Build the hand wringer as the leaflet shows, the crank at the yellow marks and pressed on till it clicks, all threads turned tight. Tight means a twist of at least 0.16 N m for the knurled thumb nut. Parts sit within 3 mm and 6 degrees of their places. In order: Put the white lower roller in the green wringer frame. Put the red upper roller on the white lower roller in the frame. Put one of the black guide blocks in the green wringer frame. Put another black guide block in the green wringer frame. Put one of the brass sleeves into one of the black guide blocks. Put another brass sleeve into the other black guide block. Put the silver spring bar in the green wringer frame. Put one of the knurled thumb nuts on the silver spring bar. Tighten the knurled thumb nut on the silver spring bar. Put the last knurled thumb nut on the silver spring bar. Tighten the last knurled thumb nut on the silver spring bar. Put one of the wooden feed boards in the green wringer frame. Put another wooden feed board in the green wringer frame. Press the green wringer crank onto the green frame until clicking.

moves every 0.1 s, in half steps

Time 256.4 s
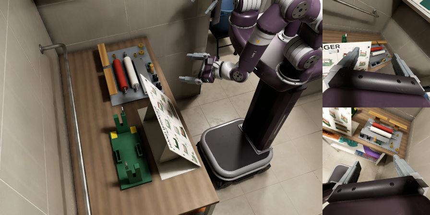C553 R541709574437570467433472569094e583604569 L515695450416531544534466588094e589614432

R500498498 L500500498
R500498498500502500500
R498498498500506498500
R496498498498510496500 L502498498
R494498499498514496500
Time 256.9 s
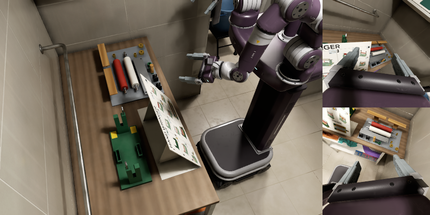C553 R540709574436571469436473572094e583604568 L515695450416531544534466588094e589614432

R494498499500516496500
R494496499500516496500e501496476
R494496499498516496500
R494496497498518496500
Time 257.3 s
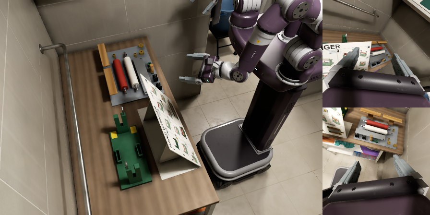C553 R539709574435573476444476579094e583603564 L515695450416532544534466588094e590614432

R492496499499520494500
R488498499499526492500
R486498500497532490500
R486496500497536490500
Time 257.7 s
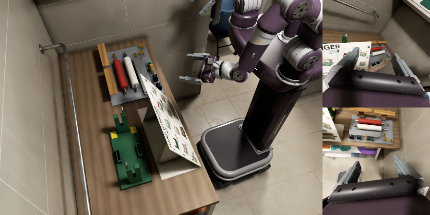C553 R537709574437576487458480589094e582600558 L515695450416531544534466588094e590614432

R486496500497536490500
R486496498497536490500
R486496498497536490500
R488494501499536490500
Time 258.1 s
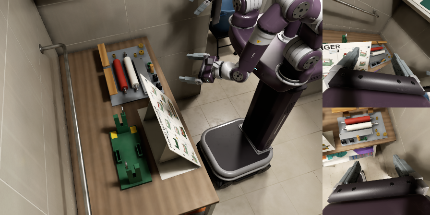C553 R534708574441581502482484597094e581598549 L515695450416531544534466588094e590614432

R488494501499538490500
R490496499497538490500
R490496497497536490500
R495496495497536490500
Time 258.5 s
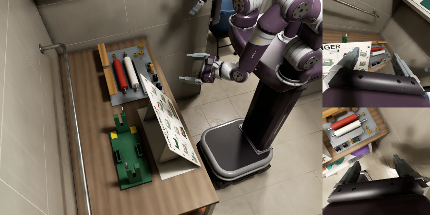C553 R531708574451586516508486599094e581597541 L515695450416531544534466588094e590614432

R497496494497536490500
R499496494497536490500
R503496490497536490500
R505496489497536490500e512506481 Le498500500
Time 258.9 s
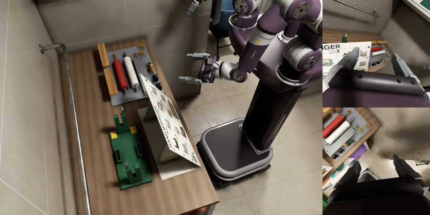C553 R531707572463590525533487593094e583598535 L515695450416531544534466588094e590614432

R510496487497536490500e499498490
R510496487497538490500e490494497
R508498487495538489500
R510498487495536489500
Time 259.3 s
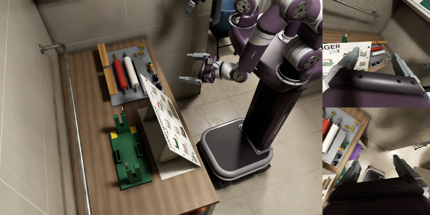C553 R533707570479592532557485581094e582597534 L515695450416531544534466588094e589614432

R510498485497536490500
R512498485497536490500
R512496485495536489500
R512496485495536489500
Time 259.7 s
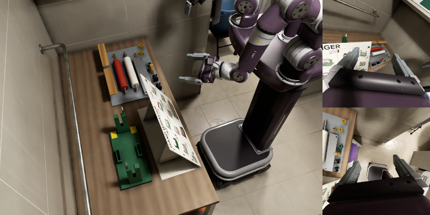C553 R535706566495594533575482564094e579597534 L515695450416531544534466588094e589614432

R510496483497538490500
R512498483497538488500
R510504485497532490500
R507512489497526492500
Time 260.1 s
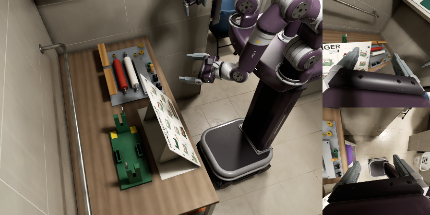C553 R537706563511594531587476543094e573598535 L515695450416531544534466588094e589614432

R507522491497518496500
R505530495498510498500
R504526497
hold
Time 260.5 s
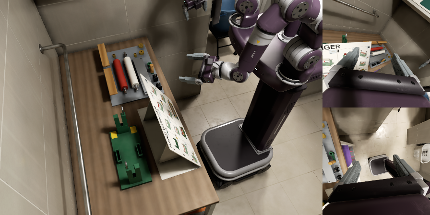C553 R538711562516594529590474535094e567600536 L515695450416531544534466588094e589614432

hold
hold
hold
R502498500
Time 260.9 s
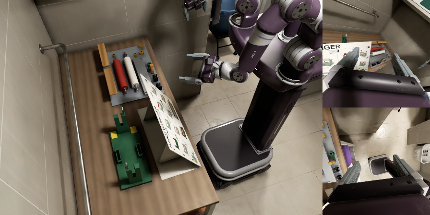C553 R538711561516594529590474535094e567600536 L515695450416531544534466588094e589614432

R504498500
hold
hold
hold
B502500505
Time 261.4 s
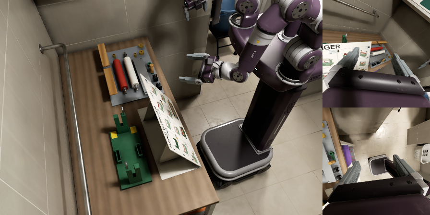C553 R538711562516594529590474535094e567600536 L515695450416531544534466588094e589614432

B507499518
R500498498 B515499535
R496498497 B521499550
B526500561
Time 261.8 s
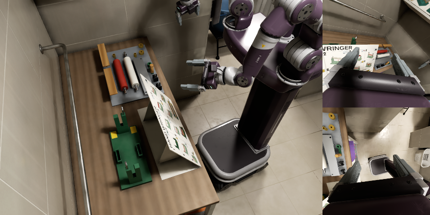C553 R525711550513595530585474545094e558600529 L514695436411531534524466591094e590614427

B528500567
B528499567
B526499563
B521499552
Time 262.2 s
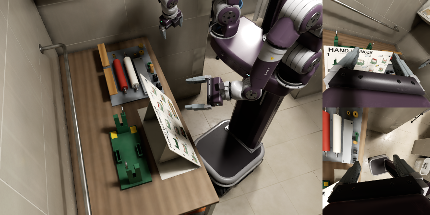C553 R504711526507594532575474560094e541600513 L515695412407532517506466594094e592614418

B515500538
B508500521
B505499512
B507497518
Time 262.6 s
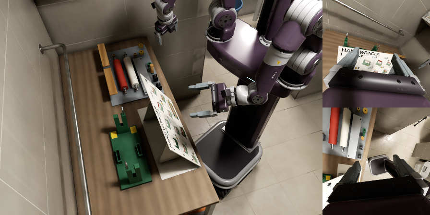C553 R500711518505594533572474565094e536600505 L518695405406531512500466594094e594614415

B513494533
B519492549
B524491560
B526490567
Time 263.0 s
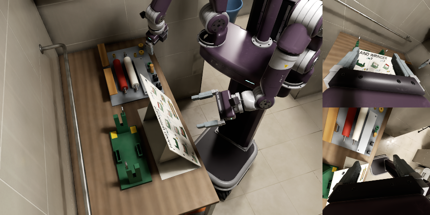C553 R487711499500594533561474575094e526600493 L522695390405531497486466593094e595614412

B526490568
B524491562
B520492552
B514494537
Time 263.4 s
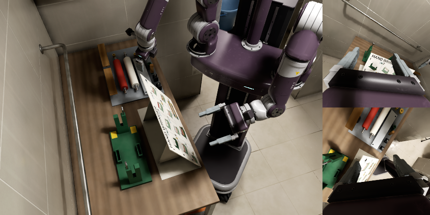C553 R476711475494594533547474584094e515600475 L529695374407532481470466589094e598614408

B507496521
hold
hold
hold
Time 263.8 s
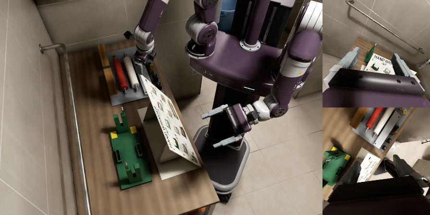C553 R475711473493594532545474585094e514600472 L530695373407531479468466589094e599614407

hold
hold
hold
hold
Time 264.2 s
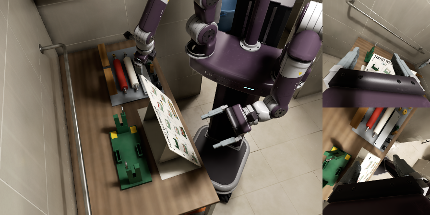C553 R475711472494594532545474585094e513600472 L530695372408532479468466589094e599614407

hold
R496510514500504500460
R489522524500508500460
R481534533500514500468
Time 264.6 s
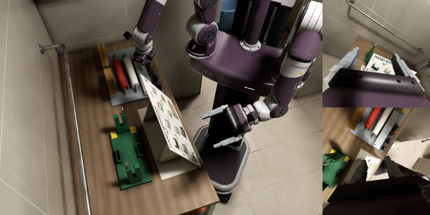C553 R473714475495594533549474583051e510601472 L530695372407531479468466589094e599614407

R477538540500516500500
R480538540500514500500
R483532535500512503500
R484530533500512503500
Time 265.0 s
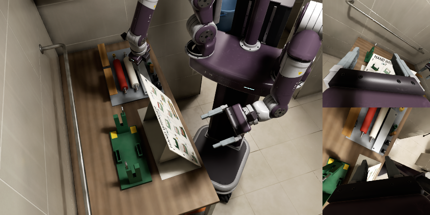C553 R469723483499595533557474578051e501606473 L530695372407531479468466589094e599614407

R484530533501512501500
R481534536500514500500
R477542543500516500500
R469554558501522501500
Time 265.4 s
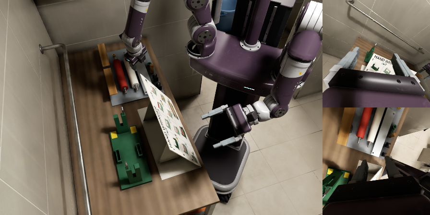C553 R464731491503594533565473571051e491612476 L530695372407531479468466589094e599614407

R463566569500526503500
R460572575500528503500
R460572575501528501500
R460572574501528501500
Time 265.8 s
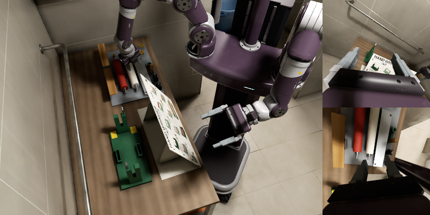C553 R455746506510595531579473556051e477626485 L530695373407532479468466589094e599614407

R460572574503528503500
R460572574503528503500
R461572573503528503500
R461566568501526504500
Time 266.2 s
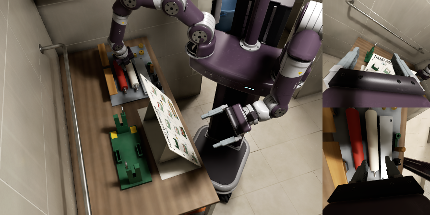C553 R447762521516594529588473538051e467643497 L530695372408532479468466589094e599614407

R467558559501522504500
R479550546501516501500
R491544532501508501500
R499538523503504503500
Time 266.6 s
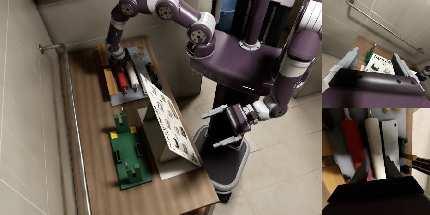C553 R442773529519594527592474529051e463656505 L530695373407531479468466589094e599614407

R502530514
R503516506
hold
hold
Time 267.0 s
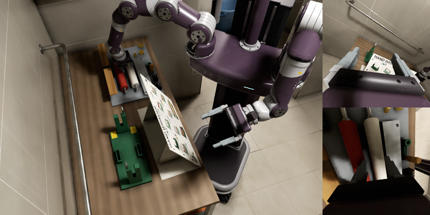C553 R443776530518594528592474528051e463660506 L530695372407531479468466589094e599614407

R501498501
R503500500
R507504499
R512508495
R513512496
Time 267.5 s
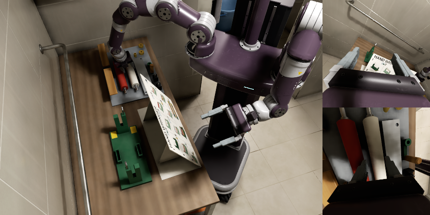C553 R444778530518594528592474528051e463661506 L530695373407531479468466589094e599614407

R513516499
R511524503
R510530508
R508528509
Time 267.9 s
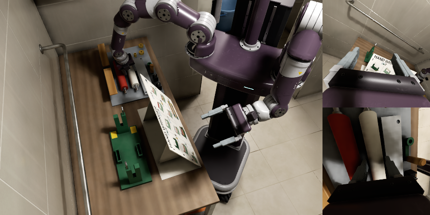C553 R446783531518594528592474528051e463665507 L530695372407531479468466589094e599614407

R507522507
R506512503
hold
hold
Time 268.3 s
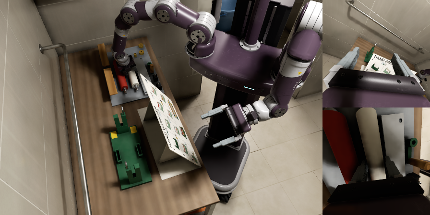C553 R446786532518594528592474528051e463668508 L530695373407531479468466589094e599614407

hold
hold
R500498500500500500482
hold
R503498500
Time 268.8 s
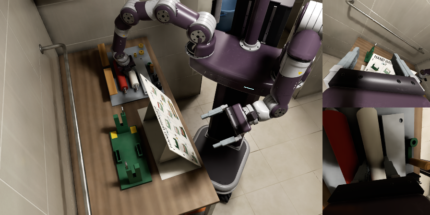C553 R446786532518594528592474528043e463669508 L530695373407531479468466589094e599614407

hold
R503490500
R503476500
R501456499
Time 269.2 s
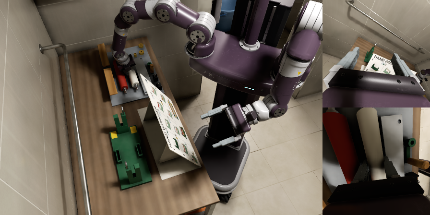C553 R446785532518594528592474528044e463667508 L530695373408532479468466589094e599614407

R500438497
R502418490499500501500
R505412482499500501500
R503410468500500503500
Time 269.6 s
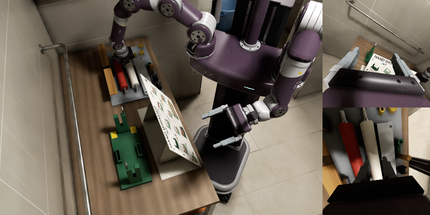C553 R446767529516595527593476529033e465652506 L530695372407531479468466589094e599614407

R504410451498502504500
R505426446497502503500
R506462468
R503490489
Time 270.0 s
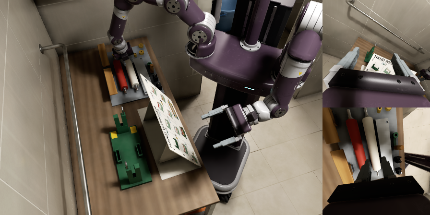C553 R447755521514595527593478528033e469638499 L530695372407531479468466589094e599614407

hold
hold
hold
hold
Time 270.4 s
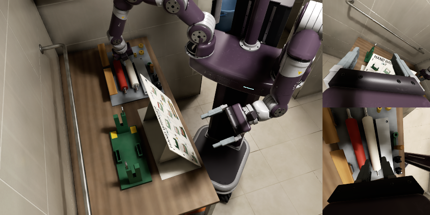C553 R447756521515595526593478528033e469639499 L530695373408531479468466589094e599614407

R501508504500500500518
R498522510501500499500
R492542518502500496500
R489558526502500496500
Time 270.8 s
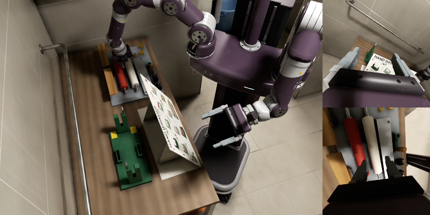C553 R445762523517595527593476528051e467644500 L530695372407531479468466589094e599614407

R492566526
R497562524501500499500
R502546517
R504530510
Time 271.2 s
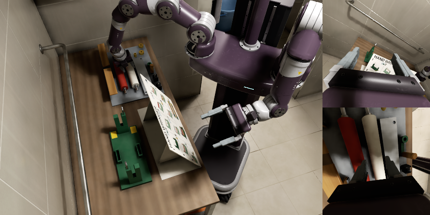C553 R444774528519594527593474528051e463657504 L530695373408532479468466589094e599614407

R504514504
hold
hold
R503508503
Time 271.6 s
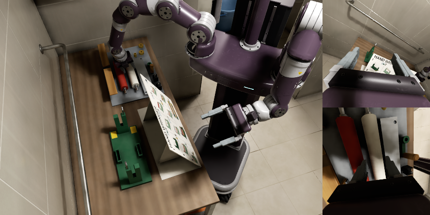C553 R444775528518594527593474528051e463659505 L530695372407531479468466589094e599614407

R505520506
R509534510
R511540512
R509536510
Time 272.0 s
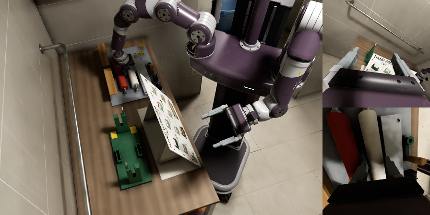C553 R446783531518594527593474528051e463665506 L530695373407532479468466589094e599614407

R508526509
R506512503
R503502500
hold
hold
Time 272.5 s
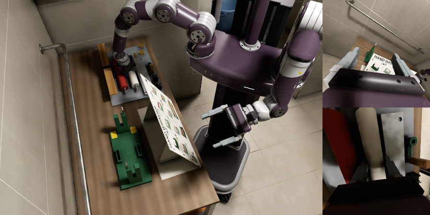C553 R446786531518594528593474528051e463668507 L530695372407531479468466589094e599614407

R503498500500500500482
hold
hold
R503498500
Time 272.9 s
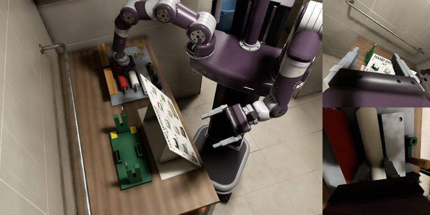C553 R446786531518594528592474528044e463668507 L530695372408532479468466589094e599614407

hold
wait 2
R503496500
R503484500
R503468500
